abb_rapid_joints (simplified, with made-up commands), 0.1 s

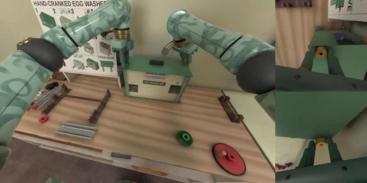R joints 112 2 -84 44 101 -128 136, 713 -155 225, 34 -48 -81, 82 58 0, 28. L joints 111 22 -75 65 142 -139 -7, 618 161 222, 0 0 -100, 97 -24 0, 28. Torso joints 219. Base. Head 11 45. Camera 200 16 454, 69 13 -71, 19 -98 0
T_ROB_R: MoveAbsJ [111.8,2.3,-84.5,44.2,100.9,-128.2,135.7], v10, fine, tool0;
T_ROB_R: g_MoveTo 28.4;
T_ROB_L: MoveAbsJ [110.6,21.7,-75.3,65.4,142.1,-139.0,-6.6], v10, fine, tool0;
T_ROB_L: g_MoveTo 28.5;
Set_torso [218.9];
Set_base [0.0,0.0,0.0];
Set_head [10.9,44.9];

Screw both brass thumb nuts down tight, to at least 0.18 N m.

T_ROB_R: MoveAbsJ [112.0,-0.6,-84.7,38.6,101.0,-128.9,137.7], v300, fine, tool0;
T_ROB_R: g_MoveTo 38.6;
T_ROB_L: MoveAbsJ [109.9,21.6,-74.1,65.6,142.0,-139.9,-10.5], v50, fine, tool0;
T_ROB_L: g_MoveTo 38.7;
Set_base [0.0,0.1,0.0];
